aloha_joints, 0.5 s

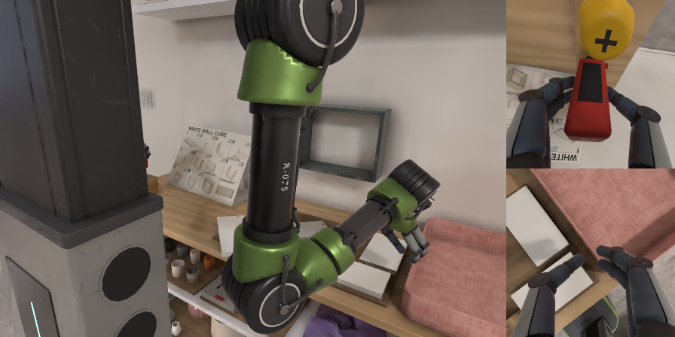R joints 26 -12 126 34 -86 91, 458 -351 903, 35 -29 -89, -53 -85 7, 18, tips 0 -18 146, 12 17 146, -12 17 147. L joints 51 27 86 -11 -68 -130, 506 711 951, 42 2 -91, -4 100 0, 35, tips 0 25 144, 12 -27 147, -12 -28 146. Torso joints 633. Base. Camera -293 -414 1314, 79 54 -30, 57 -82 1
[0.894, 0.466, 1.503, -0.198, -1.189, -2.262, 0.28, 0.000, 0.025, 0.144, 0.012, -0.027, 0.147, -0.012, -0.028, 0.146, 0.454, -0.202, 2.197, 0.594, -1.500, 1.595, 0.14, 0.000, -0.018, 0.146, 0.012, 0.017, 0.146, -0.012, 0.017, 0.147, 0.633, 0.000, 0.000, 0.000]

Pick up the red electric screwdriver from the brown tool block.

[0.893, 0.471, 1.523, -0.197, -1.212, -2.267, 0.16, 0.000, -0.010, 0.127, 0.012, 0.003, 0.135, -0.012, 0.003, 0.134, 0.455, -0.203, 2.197, 0.595, -1.501, 1.594, 0.15, 0.000, -0.018, 0.146, 0.012, 0.017, 0.147, -0.012, 0.018, 0.147, 0.633, 0.000, 0.000, 0.000]
